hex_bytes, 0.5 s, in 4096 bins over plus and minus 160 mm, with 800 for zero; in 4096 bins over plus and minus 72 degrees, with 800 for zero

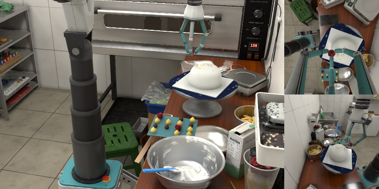R 208 566 1501, 0 100 -1, 72 0 -70, 23, tips 0 -18 199, 16 9 199, -15 8 200. Base. Camera 1628, 0 46 89, 100 1 0

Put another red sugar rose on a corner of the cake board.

A876CFC1D80880081DF4F800800800800800800800800800800800800
